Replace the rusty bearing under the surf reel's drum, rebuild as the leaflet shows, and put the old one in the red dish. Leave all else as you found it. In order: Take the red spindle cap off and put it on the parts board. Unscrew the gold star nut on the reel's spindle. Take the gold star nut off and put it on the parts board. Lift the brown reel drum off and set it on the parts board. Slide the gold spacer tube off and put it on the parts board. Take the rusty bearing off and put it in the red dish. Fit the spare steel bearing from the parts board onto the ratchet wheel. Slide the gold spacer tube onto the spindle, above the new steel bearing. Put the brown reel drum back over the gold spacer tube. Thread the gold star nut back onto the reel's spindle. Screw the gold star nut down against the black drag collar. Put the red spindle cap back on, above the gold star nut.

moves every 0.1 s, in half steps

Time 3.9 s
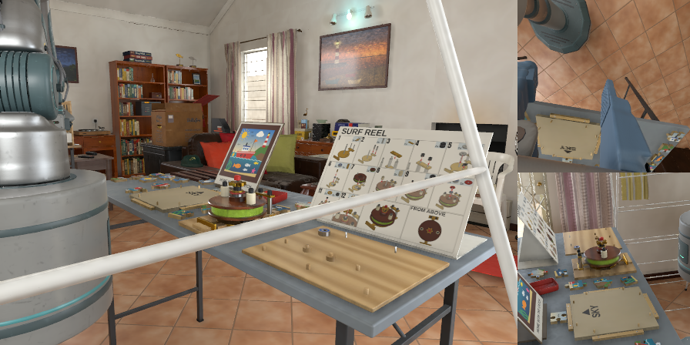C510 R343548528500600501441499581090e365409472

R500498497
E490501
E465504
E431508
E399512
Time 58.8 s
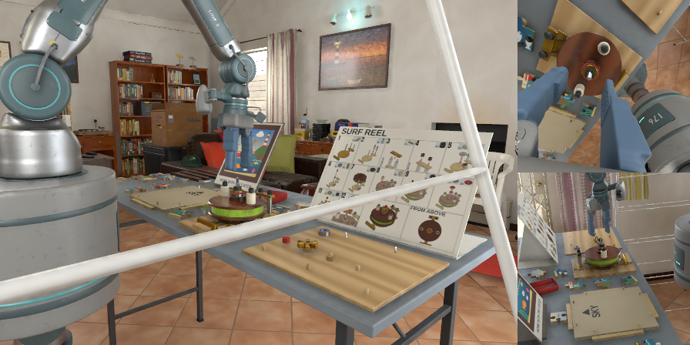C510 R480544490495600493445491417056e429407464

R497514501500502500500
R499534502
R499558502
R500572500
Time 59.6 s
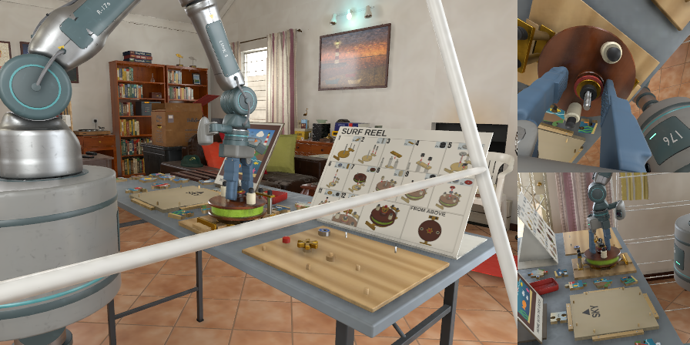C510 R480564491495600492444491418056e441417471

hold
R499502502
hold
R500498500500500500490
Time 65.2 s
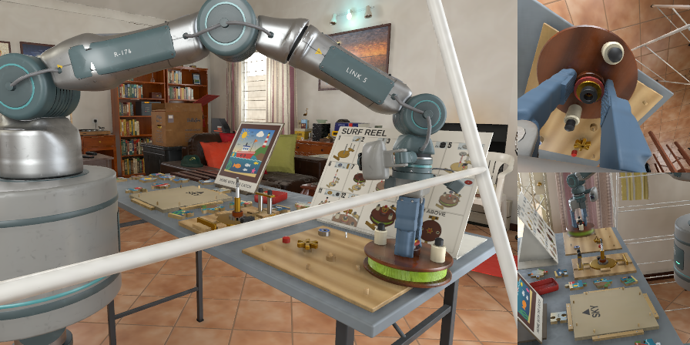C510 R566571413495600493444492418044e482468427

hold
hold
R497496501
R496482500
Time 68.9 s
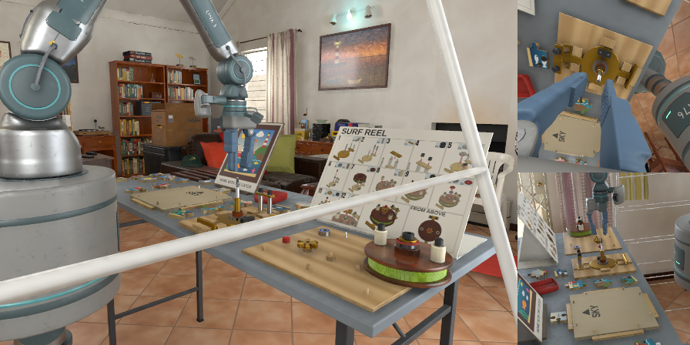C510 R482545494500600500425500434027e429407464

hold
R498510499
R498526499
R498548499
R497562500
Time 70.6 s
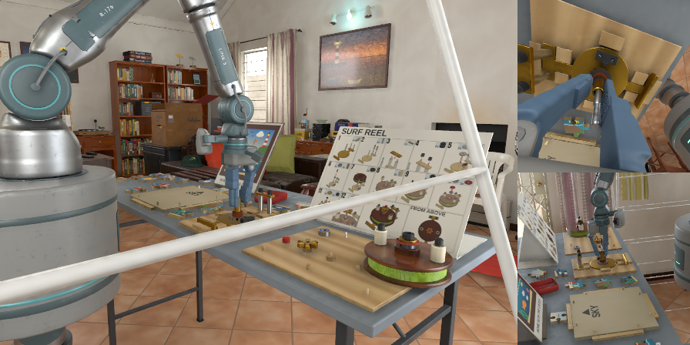C510 R482569494500600500425500434016e444420473

hold
hold
hold
R498482499
R498464499500500500490
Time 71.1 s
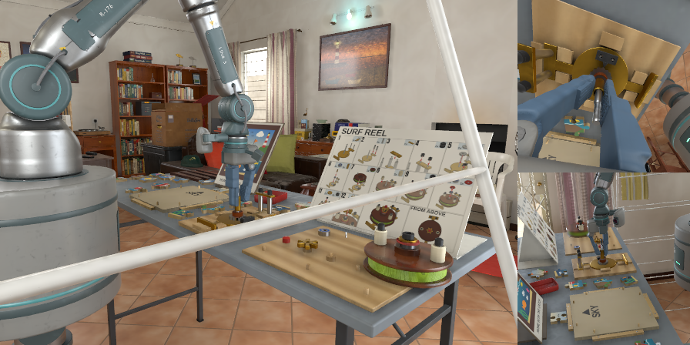C510 R482567494500600500425500434016e443419472

R498436499
R498416499
R498402499
R498404499
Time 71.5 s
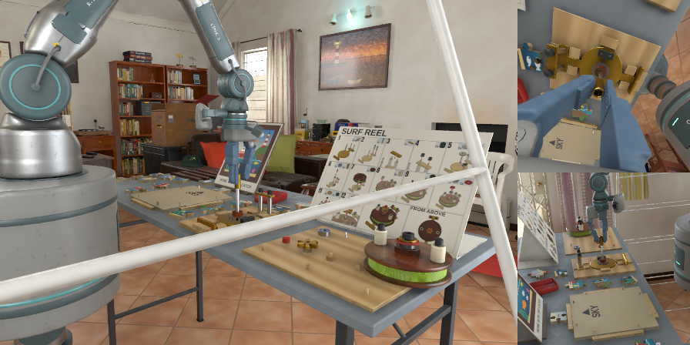C510 R482553494500600500425500434015e434411467

R501418496
R502440488
R507472470
R514502449
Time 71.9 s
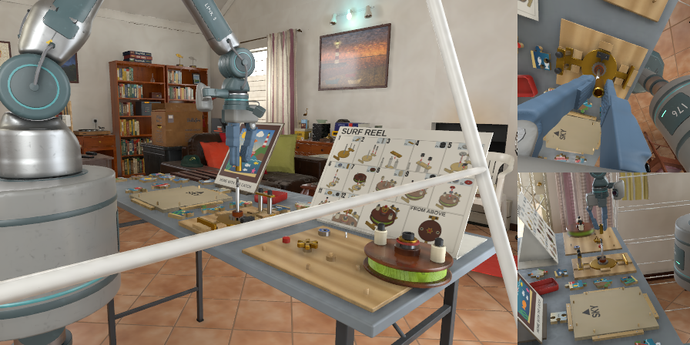C510 R483541490500600500425500434015e427405461

R522524425
R526536410
R528542403
R527544399
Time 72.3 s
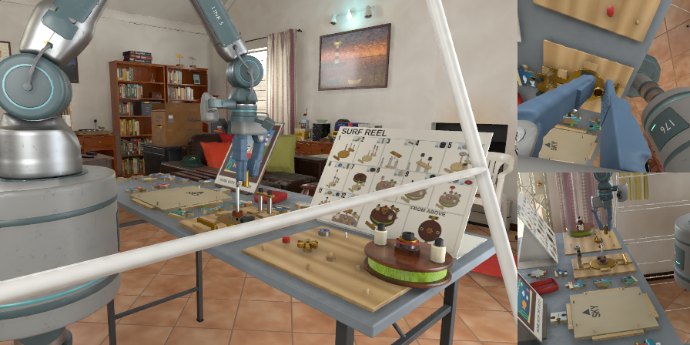C510 R489549472499600501425500434015e434407455

R529542400
R528542402
R528542404
R526540410
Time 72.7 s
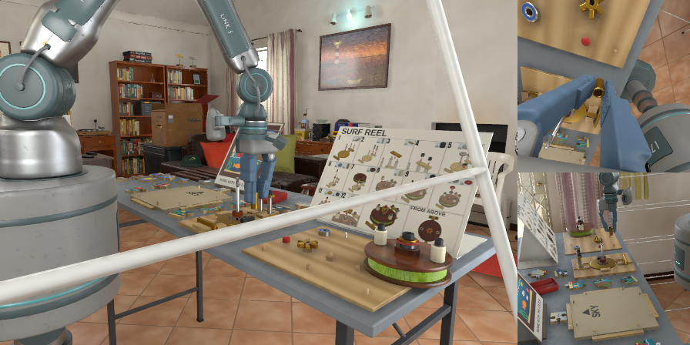C510 R495558452499600500425500434015e443412447

R521542429
R513540449
R506534474
R501524488
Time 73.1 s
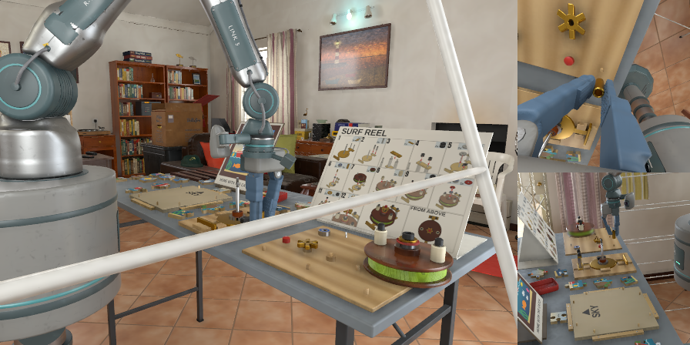C510 R497566443500600500425500434015e451418441

R498512499
R497502500501500498500
hold
hold
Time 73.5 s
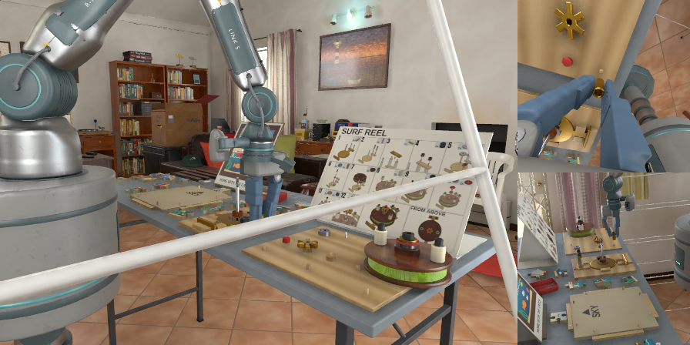C510 R497567443500600500425500434015e452419441

hold
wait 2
R504508495
R508520491
R508528491
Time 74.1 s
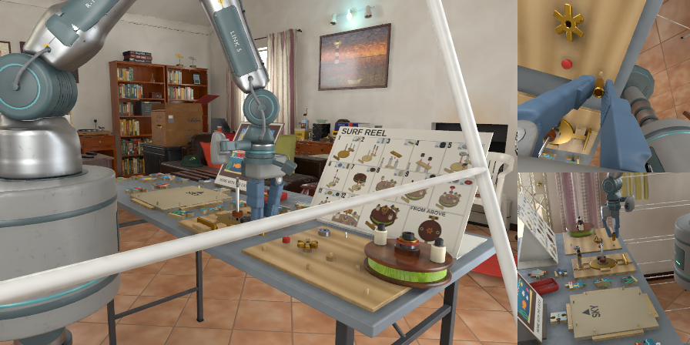C510 R499569442500600500425500434015e454420441

R504526493
R501522496
R500518497
R500516500
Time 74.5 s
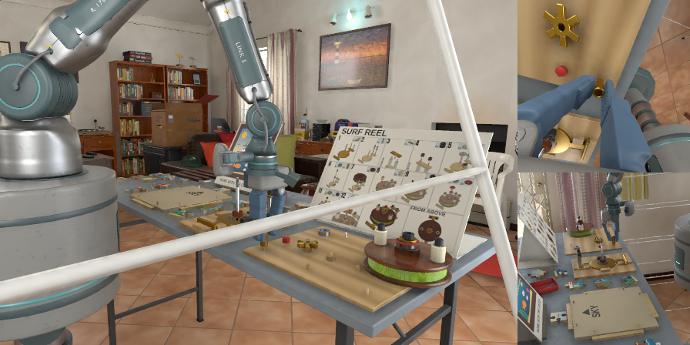C510 R500575441500600500425500434015e458424440

R497514500
hold
hold
hold
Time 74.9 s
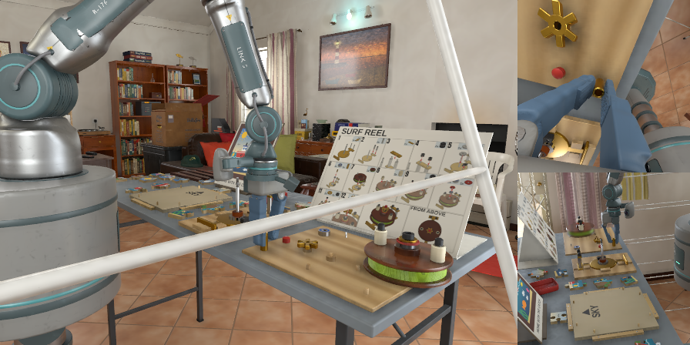C510 R499577441500600500425500434015e459426440

R499498502500500500511
hold
hold
hold
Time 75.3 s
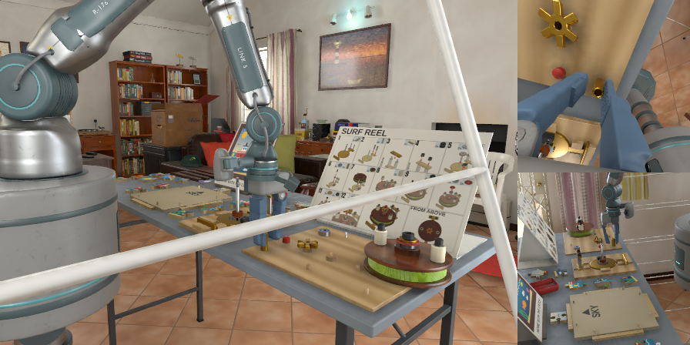C510 R500577441500600500425500434027e459426440

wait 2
R497496500
R496484499
R494470498
R493448499
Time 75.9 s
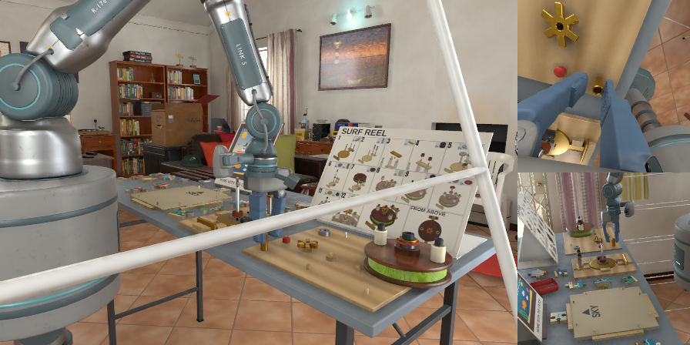C510 R499574441500600500425500434027e458424440

R492436509500500500513
R486438532499500502500
R475450558497500503500
R469454581496500505500
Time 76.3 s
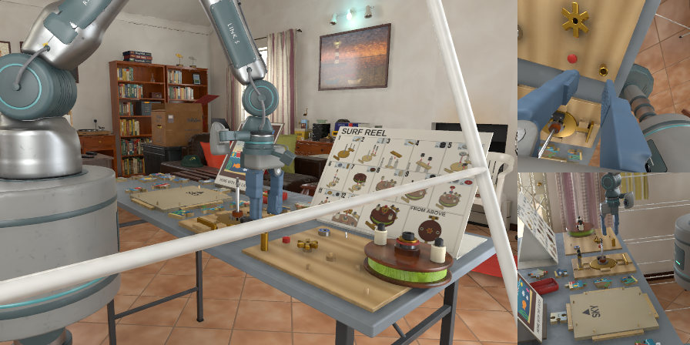C510 R497564445500600500425500434040e449416443

R463452592
R461450596498500503500
R460448597498500503500
R463448598497500505500
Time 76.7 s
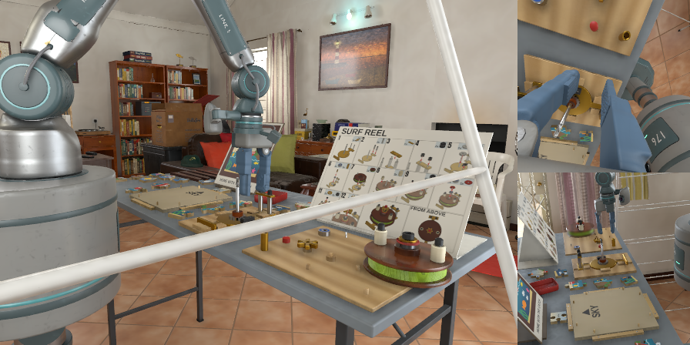C510 R490553466497600497425496434040e439410454

R462450597
R463452593498500504500
R467458584499500504500
R472478569
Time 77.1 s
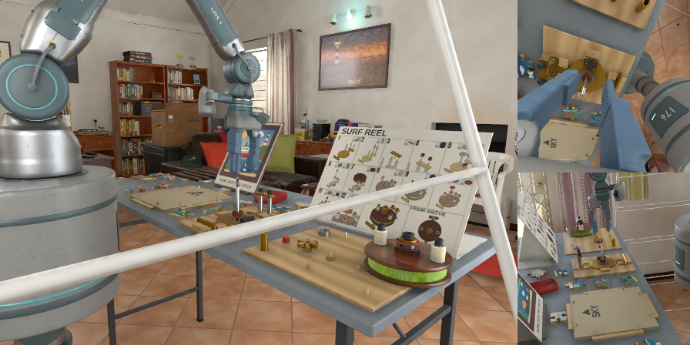C510 R484545483496600494425493434040e430407461

R479504552501500504500
R489538530
R496562514
R497576503
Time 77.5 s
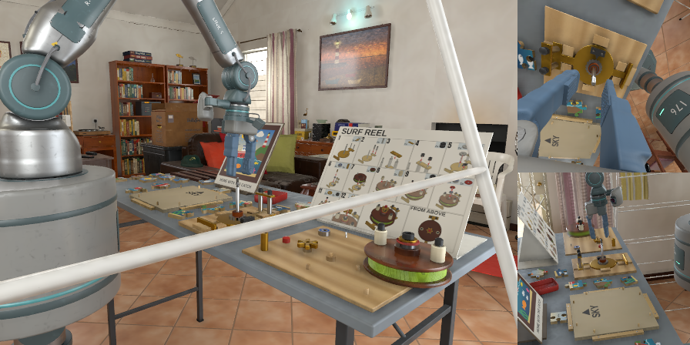C510 R480550493493600494425491434040e434411467

R496578499
R497578497
R498576498
R500568500
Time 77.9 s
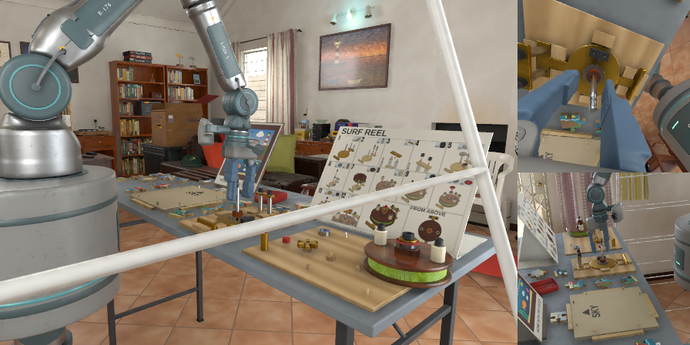C510 R480566493493600494425491434040e443420473

R500558500
R500538500
R500522502
R502508502
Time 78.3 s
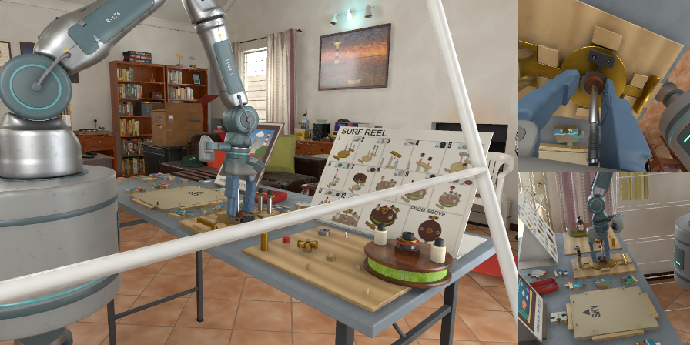C510 R481575493493600494425491434040e449426476

hold
hold
R500498500500500500482
hold
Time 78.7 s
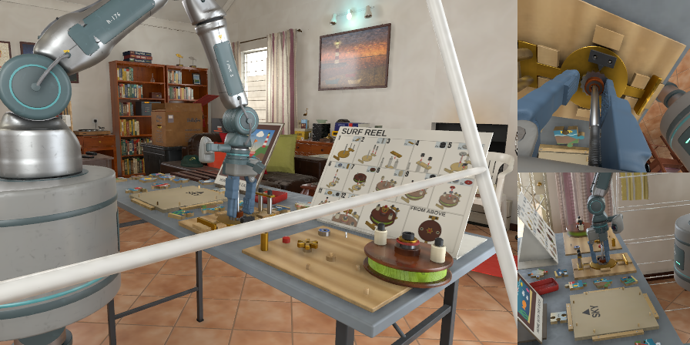C510 R481576493493600494425491434040e449426476

hold
hold
hold
hold
R498498500500500498490
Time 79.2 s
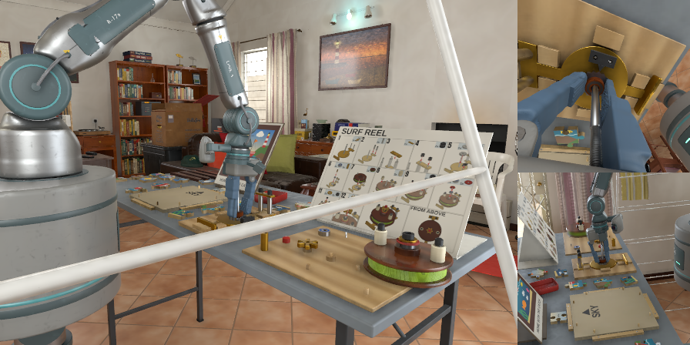C510 R481576493493600494425491434029e449426476

hold
hold
hold
R498482500
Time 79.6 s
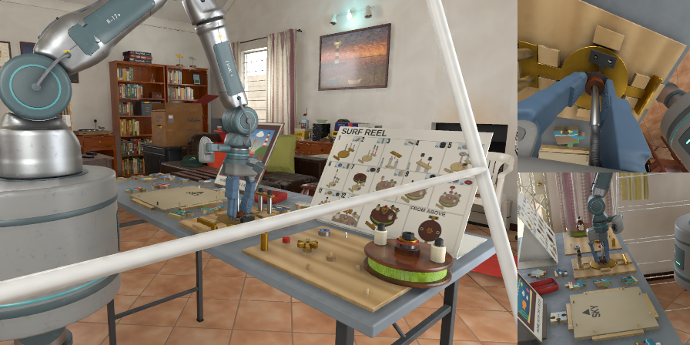C510 R481576493494600494425491434028e449426476

R498462500
R498432500
R498410500
R498394500
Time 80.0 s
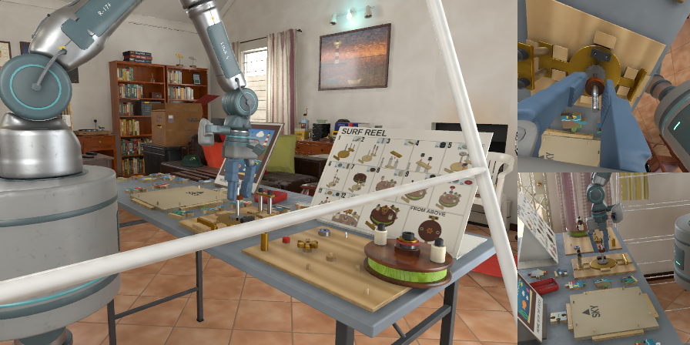C510 R481565493494600494425492434028e442418472

R500392500
R501408504
R503430511499500502500
R510464532499496502500
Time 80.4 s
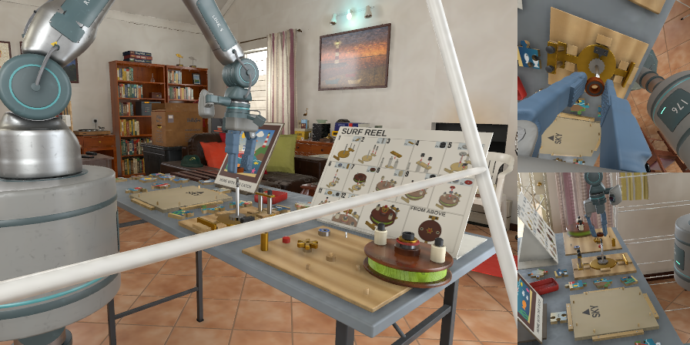C510 R481545495494600494425492434028e432409466

R520492557499492502500
R528516582500490500500
R534524597500488500500
R534528601500488498500
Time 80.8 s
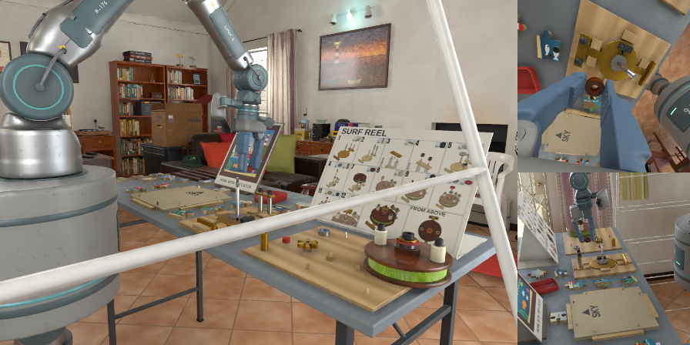C510 R487548509493600493430490430028e436415475

R535530604502486499500
R537530606502486499500
R538530606503486499500
R537530605503488499500
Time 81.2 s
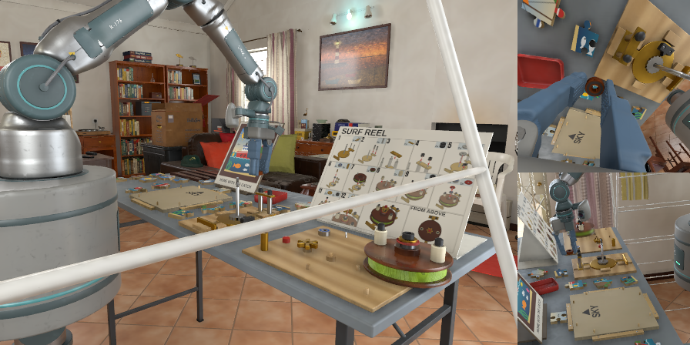C510 R496555534494599492437490423028e443429488

R537530605503488499500
R537528601503488499500
R536528598503486499500
R530524584503488499500
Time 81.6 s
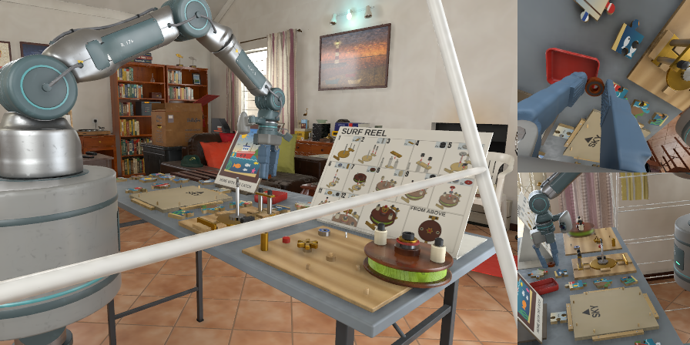C510 R503561554494599492445490417028e448446500

R525518568503492497500
R519510546503494497500
R511506528
R505502512
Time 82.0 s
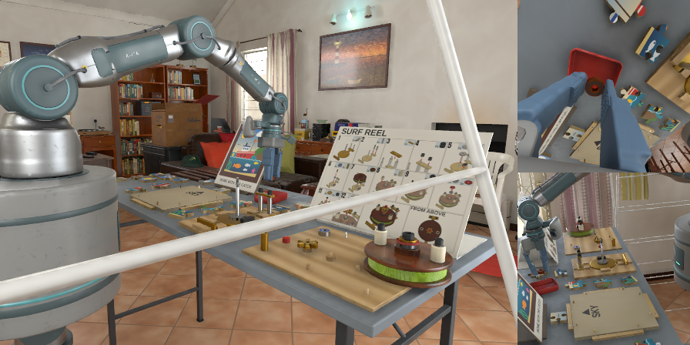C510 R506564563495600492448491415028e449457506

hold
hold
hold
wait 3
R500496496
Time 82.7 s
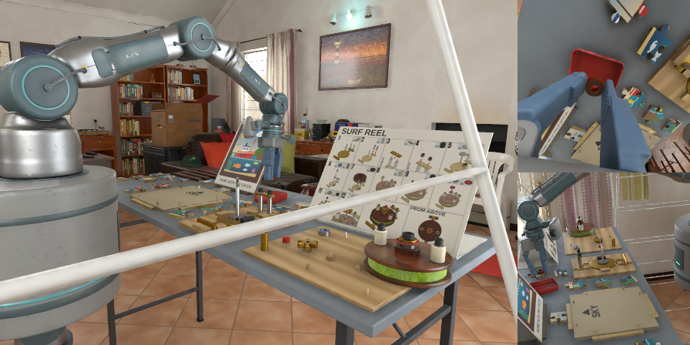C510 R507564563496600493447491415028e450458506

hold
hold
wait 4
R499512497
R500528496
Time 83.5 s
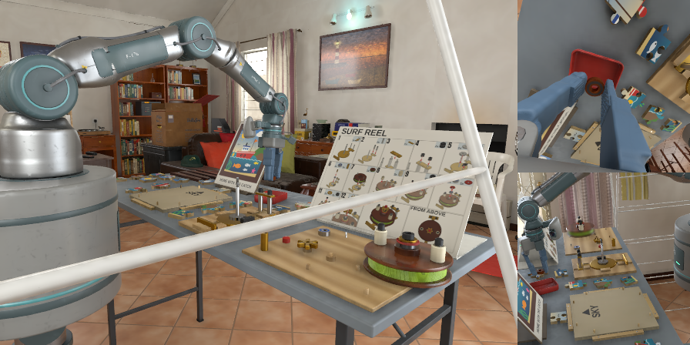C510 R507564563496600493447491415028e450458506

R500552496
R503562495
R500560496
R499548497
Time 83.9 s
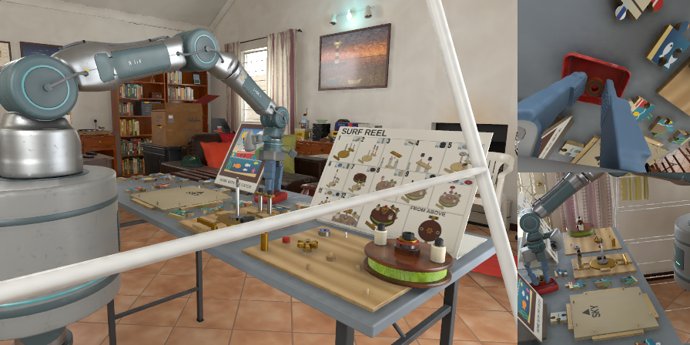C510 R508577563495600492447491415028e452466508

R499532497
R499518497
R499506497
hold
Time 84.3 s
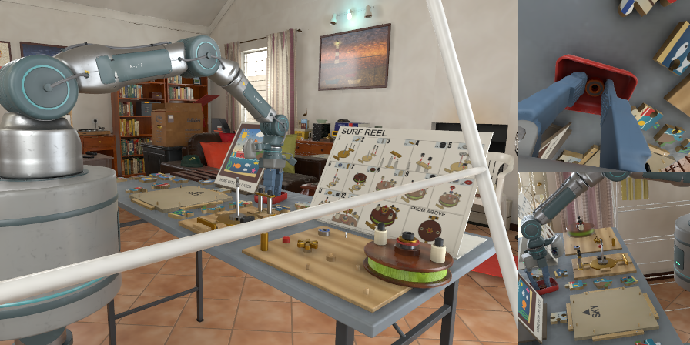C510 R508582563496600493447491415028e452469509

hold
R499498497500500500511
hold
hold
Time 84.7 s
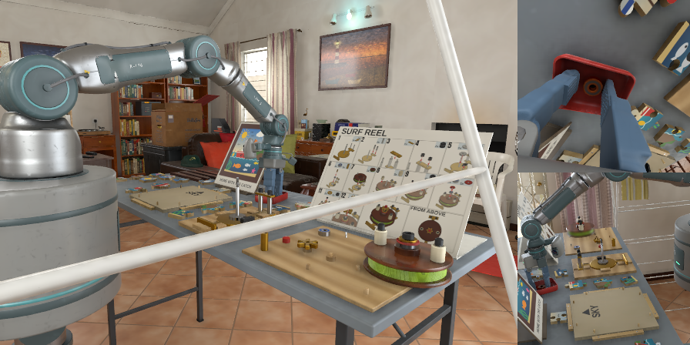C510 R508582563496600493447491415040e452469509

hold
R498492496
R496480495
R497456493
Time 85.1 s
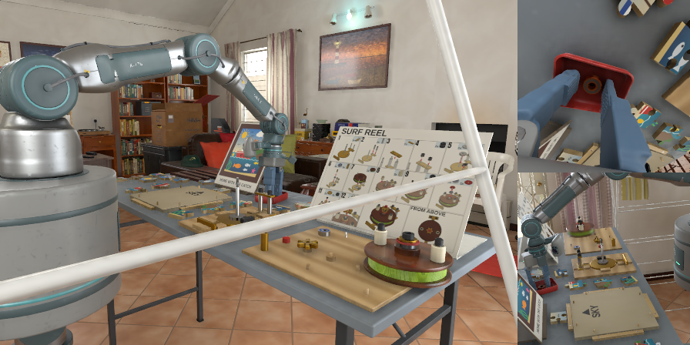C510 R507579563496600493447491415040e452468508

R496430495
R500408493
R503396488
R508402468
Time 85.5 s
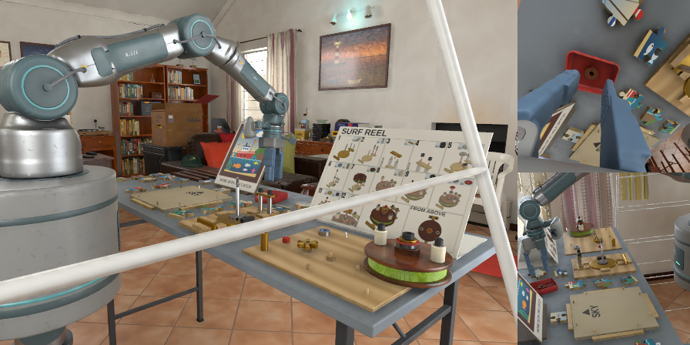C510 R508561561496600493447492415040e450456505

R515422441499504502500
R523450415499508502500
R529474401499510502500
R531492393500510500500
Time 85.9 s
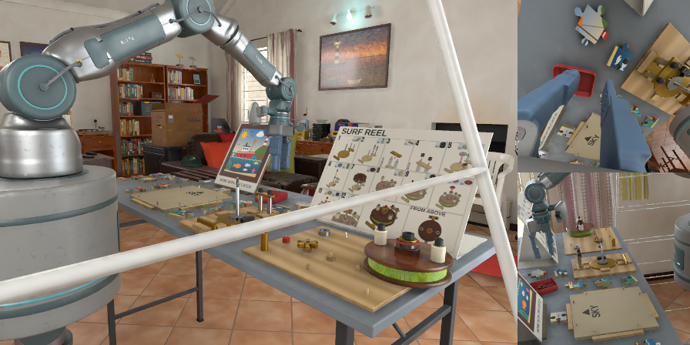C510 R513553544495600493443491418040e451444496

R532498392500510500500
R532498390500510500500
R531500390498510499500
R530500390498510499500
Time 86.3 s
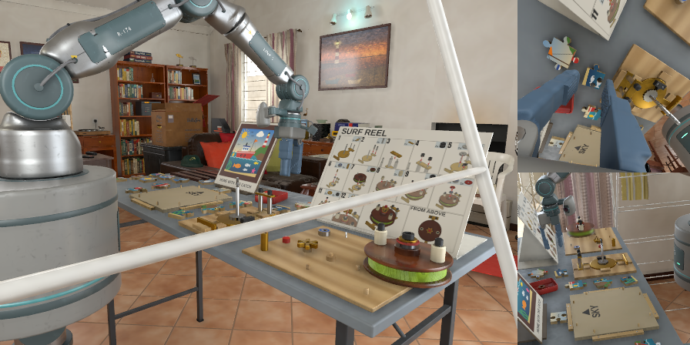C510 R519553522495600494437492422040e454437484

R530500393498510499500
R531500393499510502500
R530500393500510500500
R530498392498510499500
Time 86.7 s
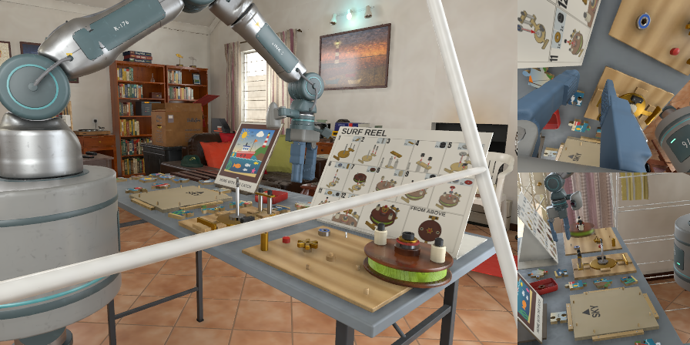C510 R526554500494600495432492427040e458434473

R529498391498510499500
R530502394498510499500
R530506394498510499500
R528520402498510499500
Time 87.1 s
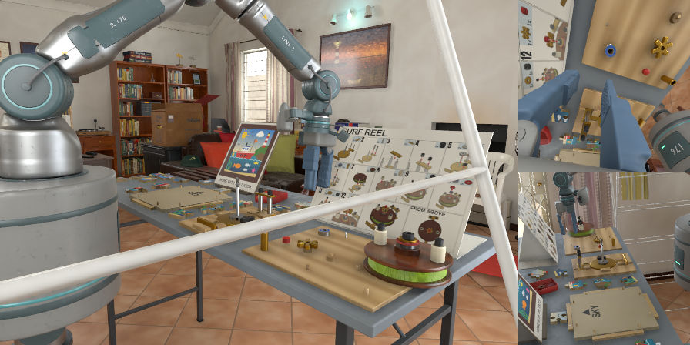C510 R532555478494600494427492432040e462433462

R524540415498508499500
R516558438498506499500
R509562463
R501552484
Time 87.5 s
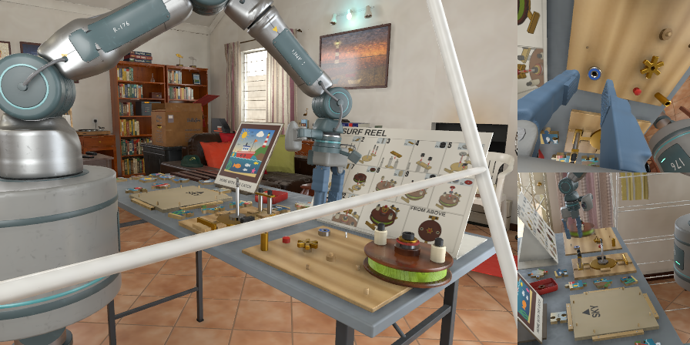C510 R535565467493600494425491435040e468439456

R499536496
R498518500
hold
hold
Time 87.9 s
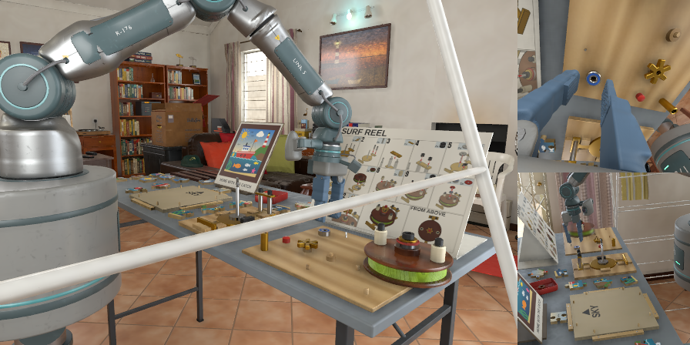C510 R536571466493600494425491435040e470443456

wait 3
R495496503
hold
hold
R496498501
hold
hold
